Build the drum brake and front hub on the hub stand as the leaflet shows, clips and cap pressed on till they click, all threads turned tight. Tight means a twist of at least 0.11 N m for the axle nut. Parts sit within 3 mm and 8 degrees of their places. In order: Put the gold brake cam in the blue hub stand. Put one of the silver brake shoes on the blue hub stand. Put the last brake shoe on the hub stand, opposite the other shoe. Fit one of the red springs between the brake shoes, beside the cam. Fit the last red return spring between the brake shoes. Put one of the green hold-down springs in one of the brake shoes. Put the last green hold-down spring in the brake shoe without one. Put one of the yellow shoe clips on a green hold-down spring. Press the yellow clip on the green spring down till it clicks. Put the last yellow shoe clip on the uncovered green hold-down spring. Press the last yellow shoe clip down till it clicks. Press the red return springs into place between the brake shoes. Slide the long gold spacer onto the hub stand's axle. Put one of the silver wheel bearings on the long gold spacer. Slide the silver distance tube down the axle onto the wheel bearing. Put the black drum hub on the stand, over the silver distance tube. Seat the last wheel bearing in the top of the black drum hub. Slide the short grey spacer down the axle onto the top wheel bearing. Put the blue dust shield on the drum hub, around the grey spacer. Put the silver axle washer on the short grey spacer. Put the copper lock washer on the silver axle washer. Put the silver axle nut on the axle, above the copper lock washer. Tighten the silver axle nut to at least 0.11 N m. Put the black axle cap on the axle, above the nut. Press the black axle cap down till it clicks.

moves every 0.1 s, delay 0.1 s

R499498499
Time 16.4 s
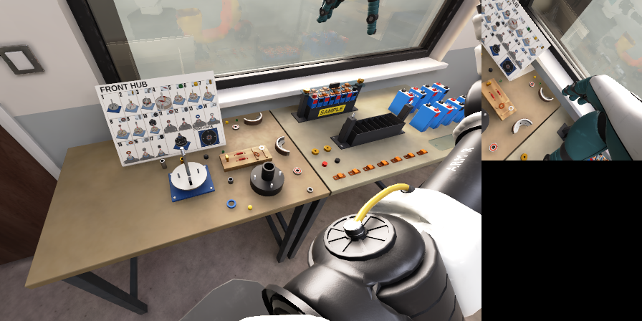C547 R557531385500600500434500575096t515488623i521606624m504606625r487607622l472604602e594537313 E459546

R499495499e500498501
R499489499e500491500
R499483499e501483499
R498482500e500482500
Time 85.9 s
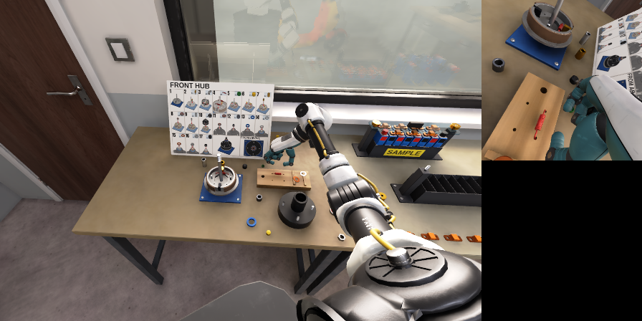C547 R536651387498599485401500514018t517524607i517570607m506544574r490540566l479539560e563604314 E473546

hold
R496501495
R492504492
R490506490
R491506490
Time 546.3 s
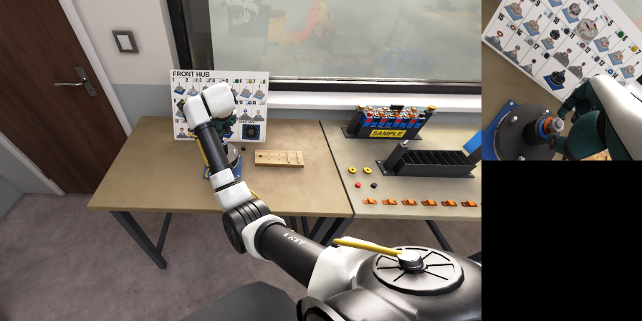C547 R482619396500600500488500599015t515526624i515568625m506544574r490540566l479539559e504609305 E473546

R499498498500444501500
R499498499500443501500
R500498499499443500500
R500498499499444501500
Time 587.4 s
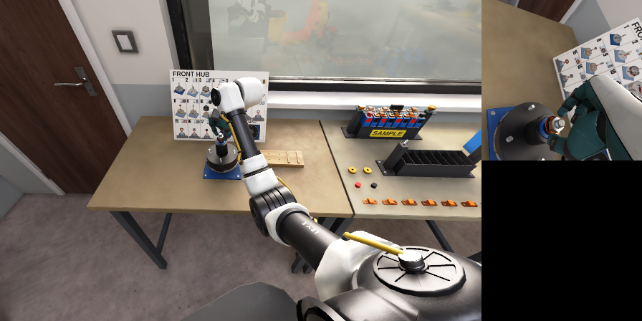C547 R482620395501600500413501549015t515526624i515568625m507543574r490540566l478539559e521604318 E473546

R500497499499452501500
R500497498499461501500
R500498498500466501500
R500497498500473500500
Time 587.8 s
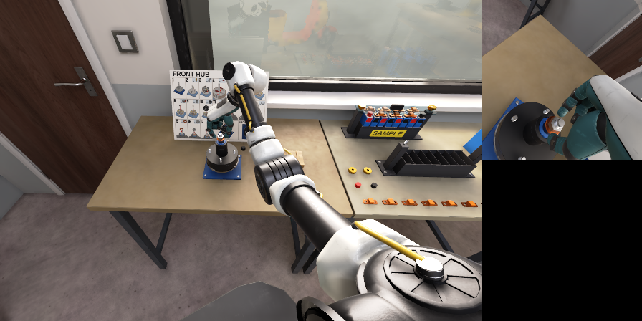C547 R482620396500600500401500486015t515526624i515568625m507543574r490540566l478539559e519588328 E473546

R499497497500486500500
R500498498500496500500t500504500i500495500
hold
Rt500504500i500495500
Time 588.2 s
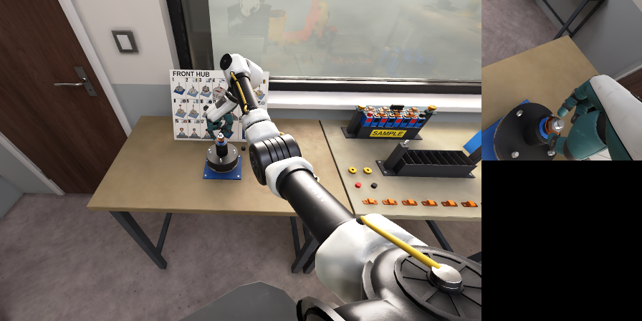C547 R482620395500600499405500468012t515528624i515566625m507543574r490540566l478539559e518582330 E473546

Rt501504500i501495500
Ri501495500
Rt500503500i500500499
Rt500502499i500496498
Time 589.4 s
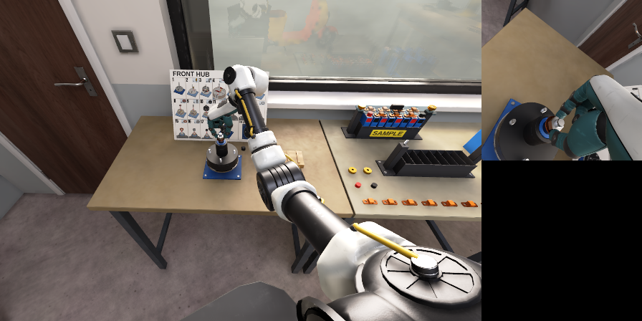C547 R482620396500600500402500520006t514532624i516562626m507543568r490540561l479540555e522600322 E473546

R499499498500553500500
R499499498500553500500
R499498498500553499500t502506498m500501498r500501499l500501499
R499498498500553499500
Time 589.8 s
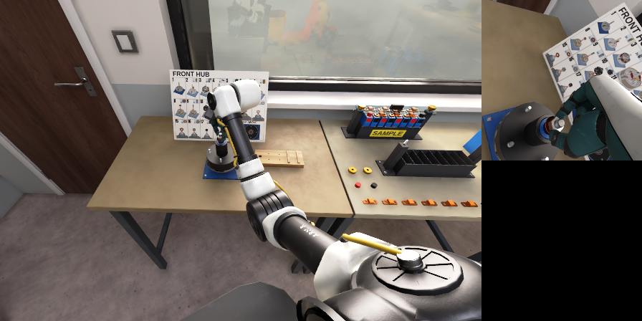C547 R482620396499600500443500582006t514531624i516561626m507543566r490541559l478541553e515610310 E473546

R498499498500552499500
R498498498499552499500
R498498499499553499500
R498499499499552498500
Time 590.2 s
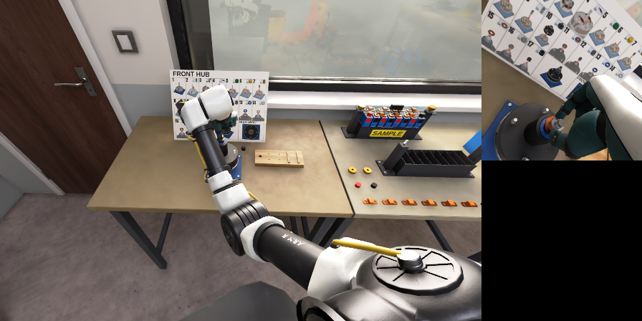C547 R482620396499600500516500599007t514531624i516561626m507545564r490542558l478541553e501609304 E473546

R498498498500546498500
R498498498500527499500
R499498499
hold
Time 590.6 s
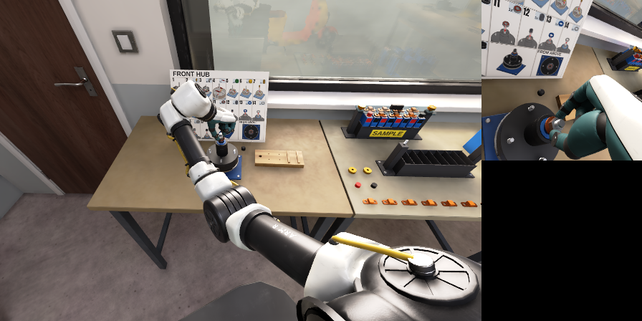C547 R482620396500600501570500572007t514531624i516561626m507544564r490542558l478541553e494600308 E473546

R499498498499500499500t504507499r500501499
hold
hold
Rt501504499i500496499
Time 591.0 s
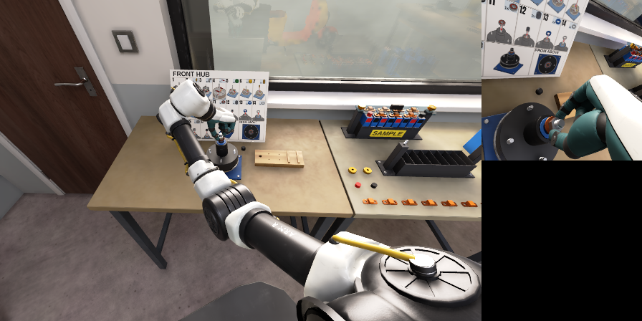C547 R482620396500600500571500571007t515531624i516561626m507544564r490542557l478541552e494599308 E473546

Rt500501500i500499500
R499498499t500498500i500501500
Rt500496500i500503500
Rt500495500i500504500
Rt500497500
Ri500503500m500500502r500498503l500500502
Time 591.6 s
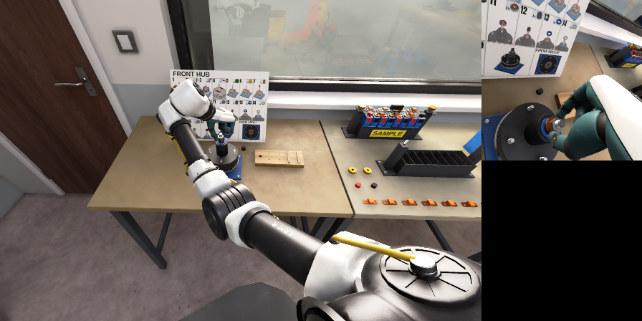C547 R482620396500600500571500571013t514527624i515565626m507544564r490542557l478541552e494599308 E473546

Ri500502499m500500504r500499504l500500503
Rm500499504l501498505
Rm500497505r500500502l500499503
R499499499500493500500m499499504r500500502
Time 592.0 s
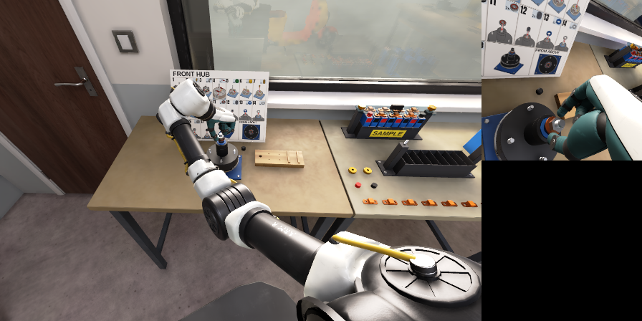C547 R482620396500600500571500571014t514526624i515568625m507544567r490541561l478541556e494599308 E473546

R499499499500473501500m499499503l500500502
R500499498500454501500i500499500m500500502r500500502
R501498498501445500500m500500502r500500502
R500497498501443500500r500500502l501499501
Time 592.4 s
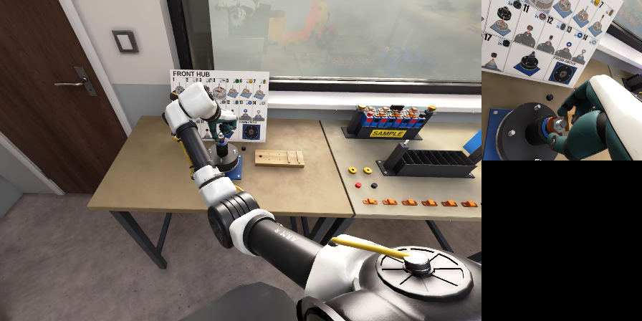C547 R482620396500600499541501591014t514526624i515568625m506542572r490541563l478540558e498605305 E473546

R500497499500442500500m500501501
R499497499500450501500m500501501r500499501
R499498499500470501500m500501501r500499501
Rt501505500i500496500m500501501
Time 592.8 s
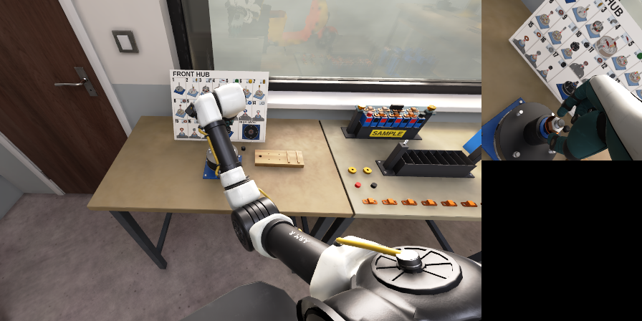C547 R482620396500600500459500591014t514526624i516567625m506543573r490540565l479539560e511611308 E473546

hold
R499497498500500500500t501505500i500496500
Rt500502500i500496500
Rt500499500i500496500
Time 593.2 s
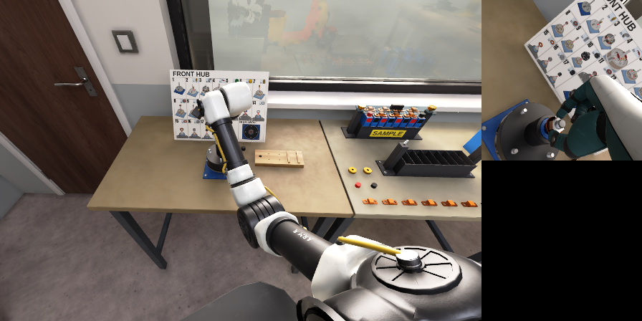C547 R482620396500600499456501590008t515530625i516563625m506543574r490540566l479539560e512611309 E473546

Rt500501500i500499500
Rt501511497i501492497m500500499r500500499l500500499
Rt502520494i503484494m500500497r500500497l500500497
R500498498501504500500t502524491i503479491l501500497
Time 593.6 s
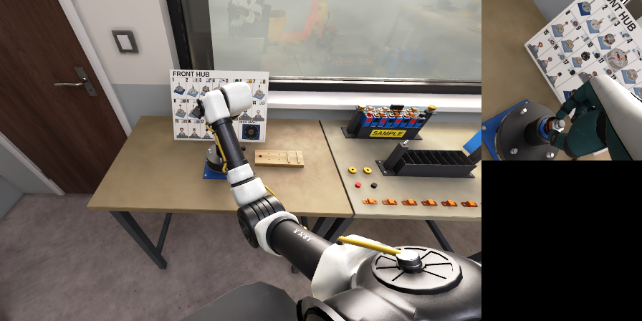C547 R482620396500600499456501590006t515531624i516561625m506544574r490540565l479539559e512611309 E473546

R499498499501514500500t502522492i503480492m500500497r500500497
R499498499500523500500t502522492m500500497r500500497l501501497
R499498499500528500500m500500497
R499498499500529500500m500500497r500500497l500500498
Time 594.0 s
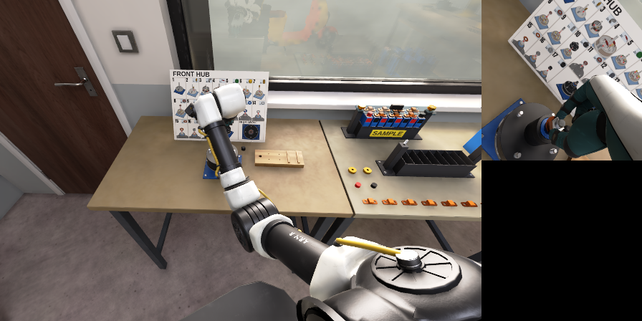C547 R482620396500600500478500598005t515532624i516560625m507544570r491540561l479540555e508611307 E473546

R499498499500529499500m500500497r499500497l500500498
R500498499500529499500
R500498499500529499500m500500497r500501498l500501498
R500498499500529500500
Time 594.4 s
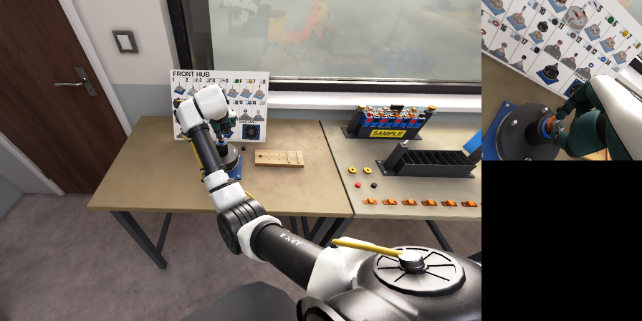C547 R482620396500600499525501597005t512532624i516560625m507544566r490540558l479540553e500607305 E473546

R500498498500529500500t507522492m500500497
R501498498500525499500t509522492m500501498r499501499l500501499
R501498498500514499500
hold
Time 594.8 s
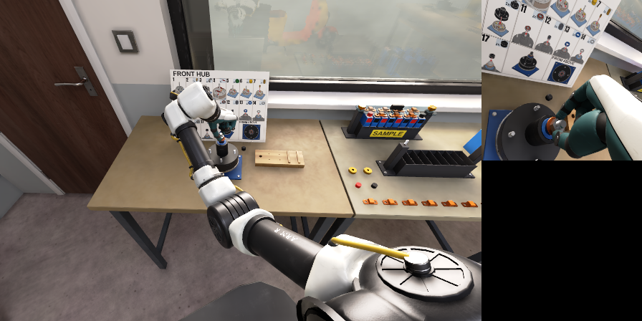C547 R482620396500600500554500584005t510533624i516560625m507545563r490541557l478541551e496603306 E473546

R500498498500501500500t511523492r500502499
hold
hold
R500498498t508515496i502487496
Rt502504499i501497499r500499500
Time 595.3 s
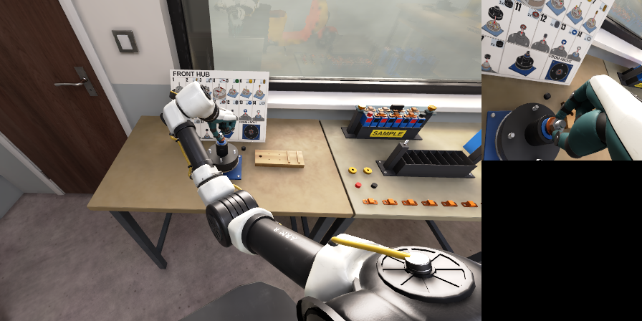C547 R482620396500600500556500583006t510532624i516561625m507545563r490543556l478542551e496603306 E473546

Rt500498500i500501500
Rt500497500i499503500
R500498498t501492500i499506500m500500501r500500501l500500501
Rt503492500i499508500m500499505r500498503l500499503
Rt504495500m500499504r500499506
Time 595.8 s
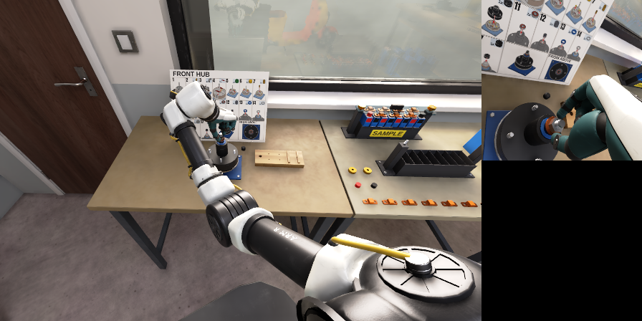C547 R482620396500600500556500583014t510527624i515565625m507545563r490542556l478541552e496603306 E473546

Rt504499500i500502500m500498508l501498505
R499498499500498500500m499500506r500500503l500500503
R497498499500493500500m499500506r500500502l500500503
R495498499500489500500m500500502r500500502l500500502
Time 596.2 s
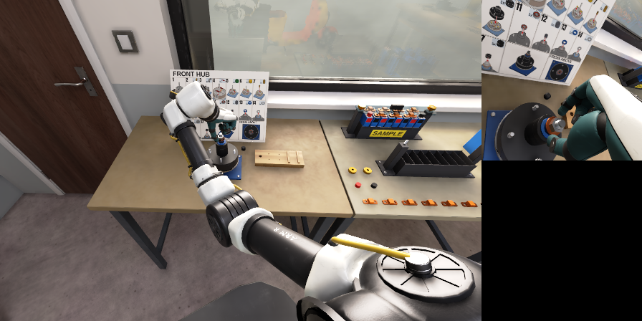C547 R482620396500600499554500584018t514524624i515570625m506543572r490541562l478540556e496603306 E473546

R494499499500486500500m500500502r500500502
R494498499501485500500r500500502l500500501
R494498498501487500500r500500502l501500501
R494498497500491500500
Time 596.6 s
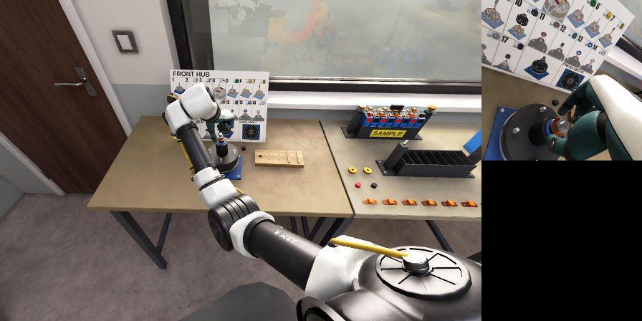C547 R480620396500600500536500593017t515524624i515570625m506543574r490541565l478540558e497605305 E473546

R494499494
R494498493500499500500l500499501
hold
hold
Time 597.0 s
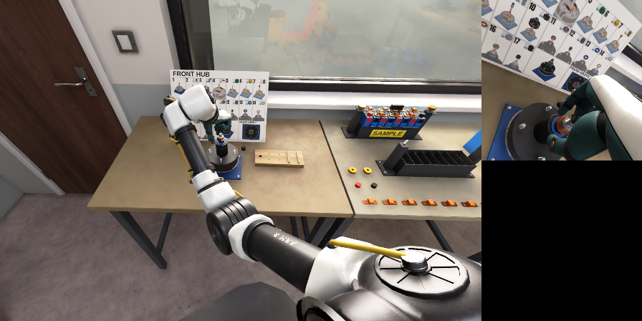C547 R477620394500600500531500595017t515524624i515570625m506543574r490541566l479539559e496606303 E473546

hold
R502499498
R504499497
R504498496
R504498497
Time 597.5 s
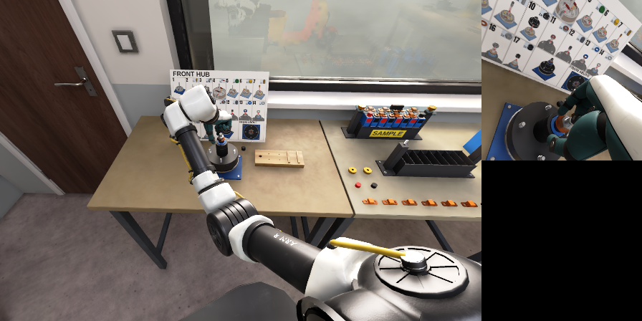C547 R478620394500600500531500595017t515524624i515570625m506543574r490541566l479539560e496606303 E473546

R504498497
R504498497500500500500
R504498497i499499500
hold
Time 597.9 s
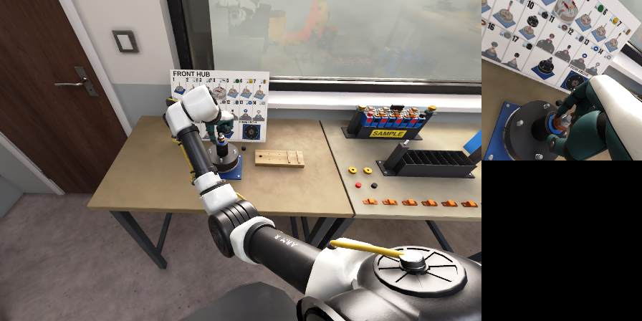C547 R480620393500600500530500595018t515524624i516570625m506543574r490541566l479539560e497607302 E473546

hold
Ri498497500
R500499498
R496498501i499495500
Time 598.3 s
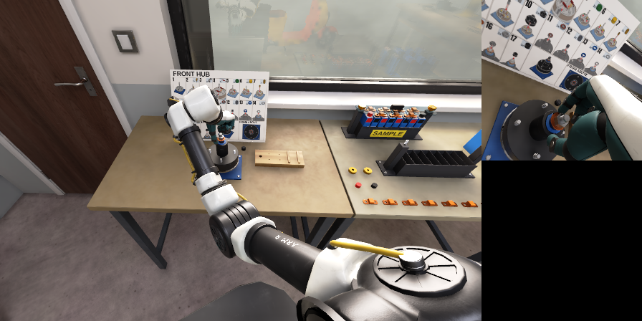C547 R480620393500600500531500595019t515524624i514572626m506543574r490541566l479539560e497607303 E473546

R492496505i500494499
R494486504
R501478502501499501500t501499500i501496499
R518481504501494504500t500501500i501500500
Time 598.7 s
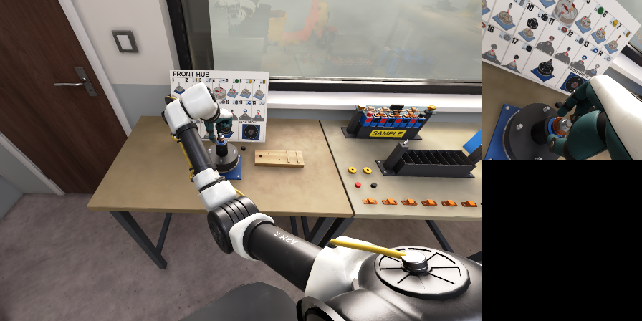C547 R478618395500600499531501595016t515524624i515568625m506543574r490541566l479539560e496605305 E473546

R533492508501489507500i500501500
R539510514502488509500
R535526520502490509500
R526536523501493509500
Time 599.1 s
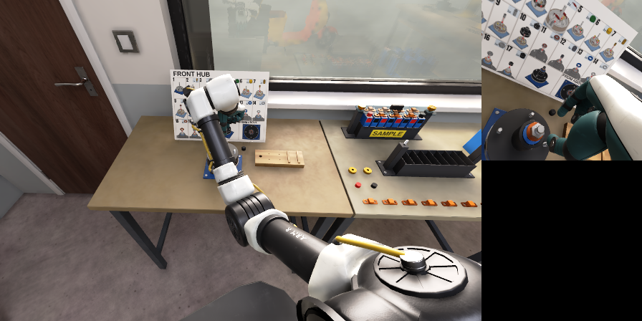C547 R491617400490599501517501599016t515525624i515568625m506543574r490541566l479539560e513610310 E473546

R519540524501496508500
R516542523502499507500
R516544523502501507500
R517543524501502507500
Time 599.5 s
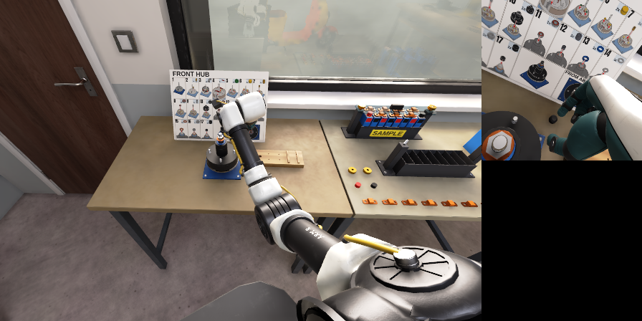C547 R498632409480598501511501599016t515525624i515568625m506543574r490541566l479539560e523612311 E473546

R517541523501503507500
R515533519502503506500
R511523513502503504500
R506510506
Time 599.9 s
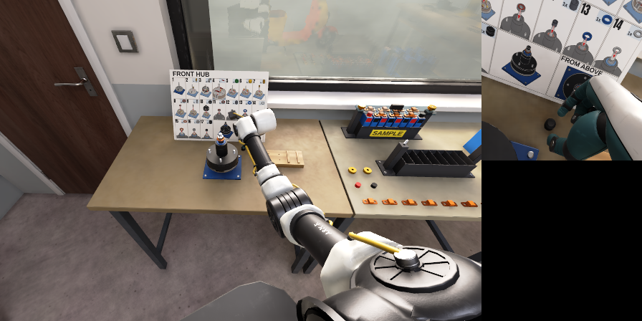C547 R505650419471596503514502599016t515525624i515568625m506543574r490541566l479539560e529610314 E473546

hold
hold
R499499498500500500500
R499499499
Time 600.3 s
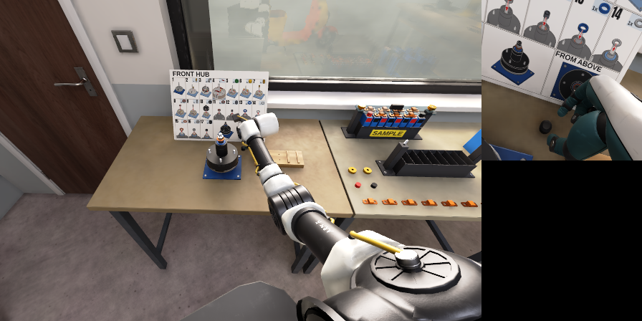C547 R507653421469595504516501599016t515525624i515568625m506543574r490541566l479539560e529609315 E473546

R499498499
hold
hold
R494502500
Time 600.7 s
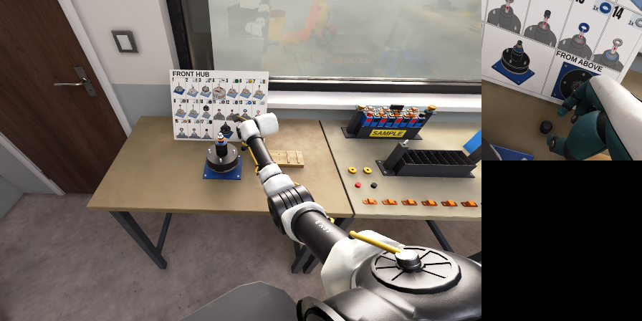C547 R506653421469595504516501599016t515525624i515568625m506543574r490541566l479539560e529609315 E473546

R490506501
R491508501
R496507500
R498507499
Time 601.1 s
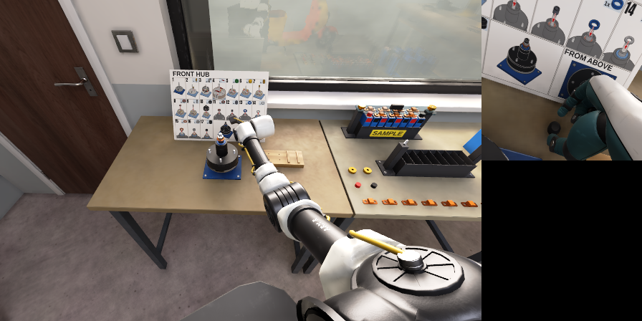C547 R504656422469595504516501599016t515525624i515568625m506543574r490541566l479539560e527608316 E473546

R499506498
R500503498
hold
hold
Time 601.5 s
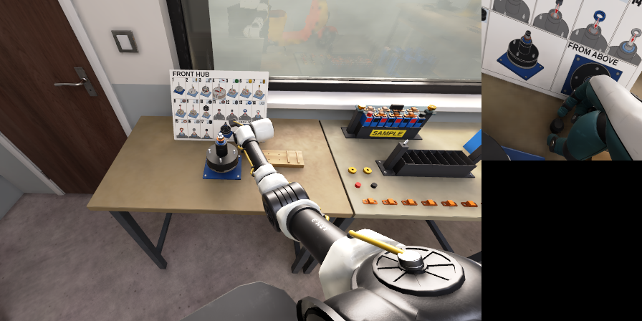C547 R503659422469595504516501599016t515525624i515568625m506543574r490541566l479539560e526608316 E473546

Rt500504500i500496500
hold
Rt500504500i500496500
Rt500503500i500495500
Rt500503500
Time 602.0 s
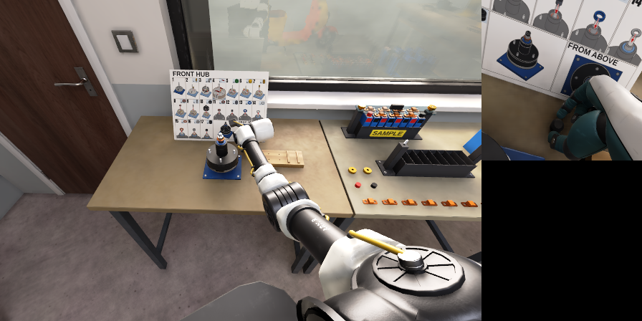C547 R503659422469595504516501599010t515529624i515564625m506543574r490541566l479539560e526608316 E473546

Rt500503500i500495500
Rt501500500i500499500
Rt501503499i501496498m500500498r500500499l500501498
Rm500500497r500500497
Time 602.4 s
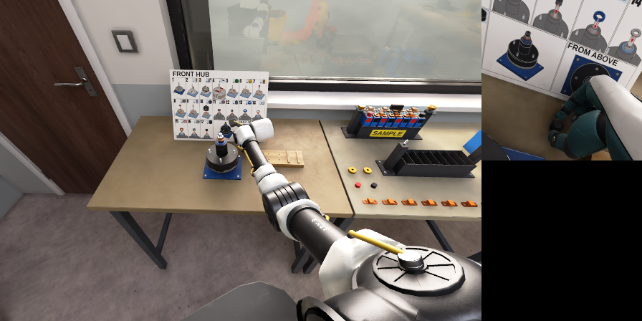C547 R503659422469595504516501599008t515530624i515561626m506543574r490541566l479539560e526608316 E473546

Rt500505499i501495499m500500497l501500497
Ri500496500m500500497r500500497l501500498
Rm500500497l500501498
Rr500501498
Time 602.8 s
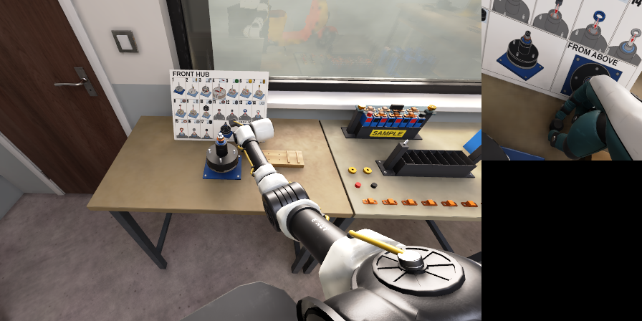C547 R503659422469595504516501599007t515530624i516561626m506544570r490540562l479539556e526608316 E473546

R499496498
R497488496500498500500
R495476493500496500500
R490463487500492500500
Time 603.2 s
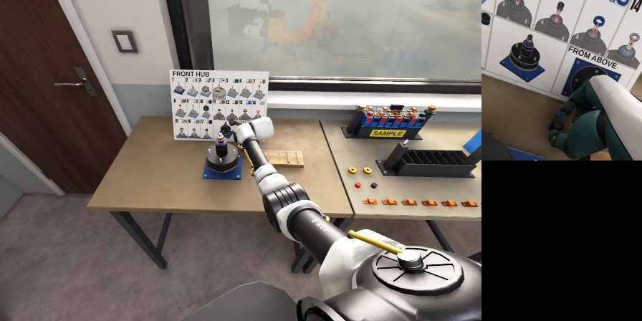C547 R502654421469595503513501599007t515530624i515561626m506544569r490541561l478540555e527609315 E473546

R485454480500489500500
R482449478500487500500
R482448477500486500500
R481447477500485500500
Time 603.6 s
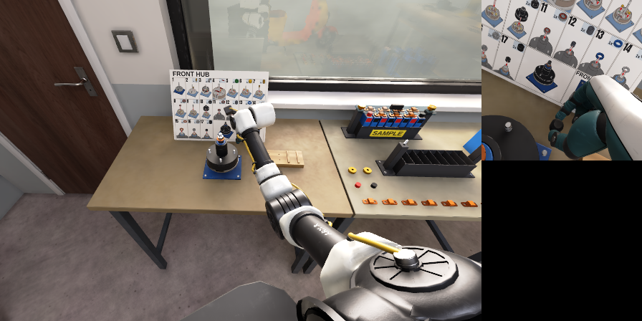C547 R496635413469595498496500600007t515530624i515561626m506544569r490541561l478540555e528611313 E473546

R480449476499485500500
R478450474499483500500
R476456472499482500500
R478471473500483500500
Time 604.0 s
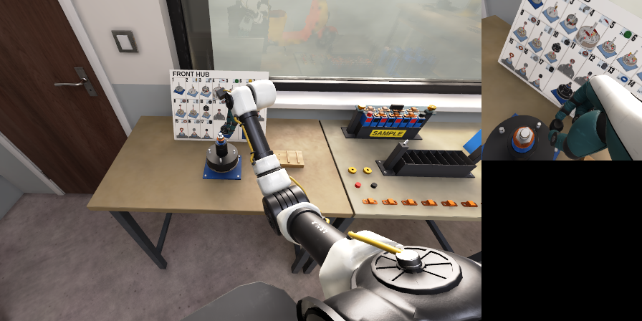C547 R488617403470595492476501597007t515530624i515561626m506544569r490541561l478540555e526609314 E473546

R481487477500485500500
R488496486
R496498495499497501500
hold
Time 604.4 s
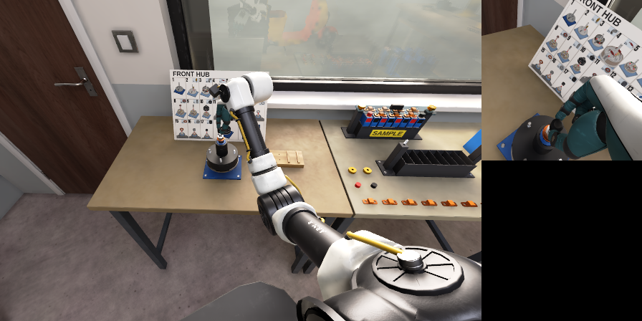C547 R482613396472595487461501592007t515530624i515561626m506544569r490541561l478540555e523609315 E473546

R500498499
R499499498
R499502497
R499505497500500501500
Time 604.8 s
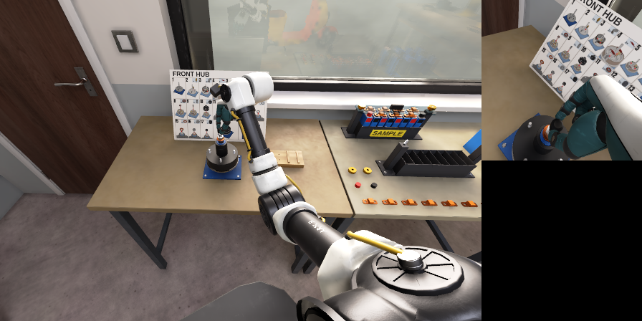C547 R482613396472595487460501592007t515530624i515561626m506544569r490541561l478540555e524609315 E473546

R499506498
R500504499
R500502499
hold
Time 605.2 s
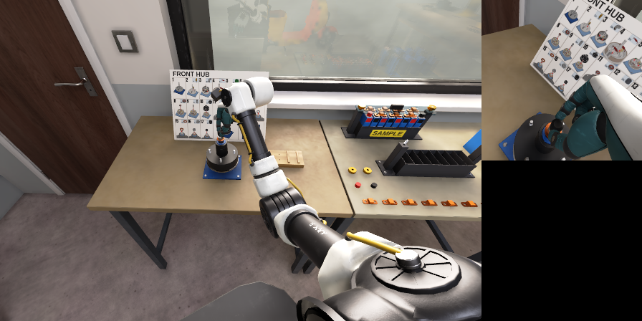C547 R482616396471595487460501592007t515530624i515561626m506544569r490541561l478540555e524610313 E473546

hold
hold
R499499498
R499501498
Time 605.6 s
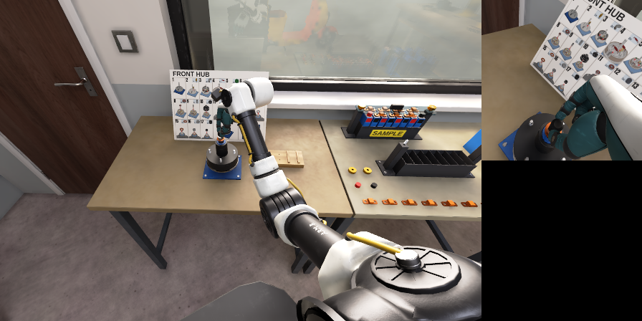C547 R482616396471595487460501592007t515530624i515561626m506544569r490541561l478540555e525610313 E473546

hold
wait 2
Rt500502499i500498499
Rt501500500i500499500
Rt500498500i500502500
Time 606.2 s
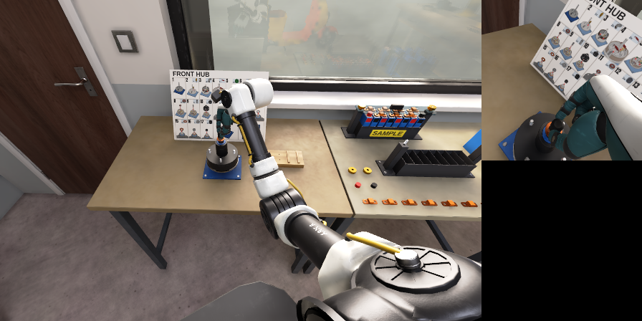C547 R482616396471595487460501592007t515530624i515561626m506544569r490541561l478540555e525610313 E473546

Rt500496500i499504500
Rt500494500i500508499m500500501r500500501l500500501
Rt500496500m500500502r500500502l500500502
Rt500499500i500503500m500500502
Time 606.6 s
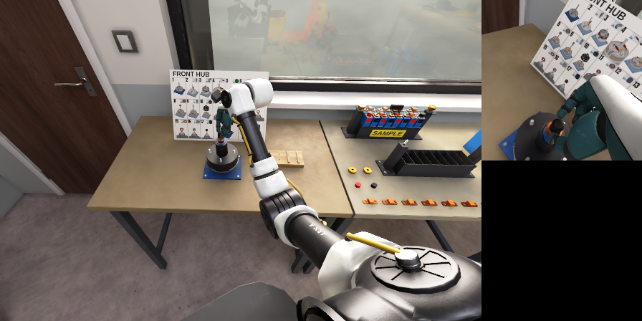C547 R482617396471595487460501592015t515525624i515567625m506544569r490541561l478540556e525610313 E473546

Rm500500502r500500502l500500502
Rm500500502r500500502
Rm500500502
Rm500500502r500500502l500499501
Rm500500502r500499501
Rl501499501
R500496499r500499501
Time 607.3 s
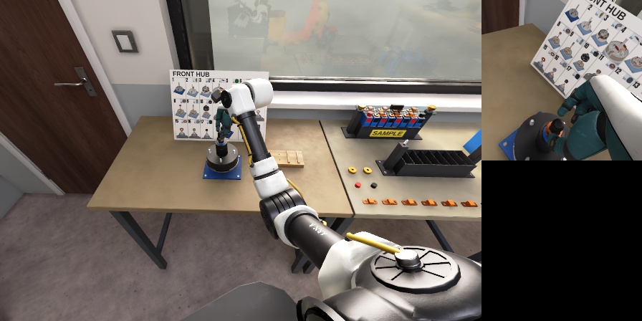C547 R482617396471595487460501592015t515525624i515568626m506543574r490541565l478540559e525610313 E473546

R500491499
R500488498
R500487498
R500490498
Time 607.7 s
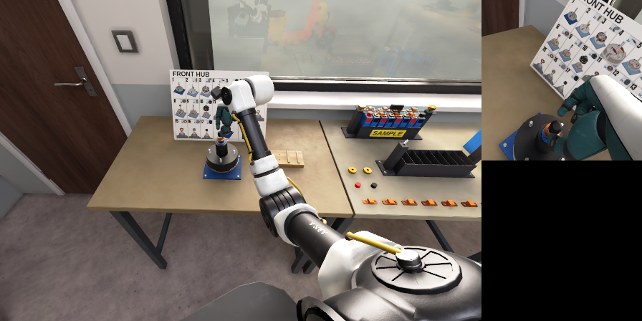C547 R482614396471595487460501592015t515525624i515568626m506543574r490540566l479539560e524610314 E473546

R499494499
hold
hold
R500498498t500504501i500494500
hold
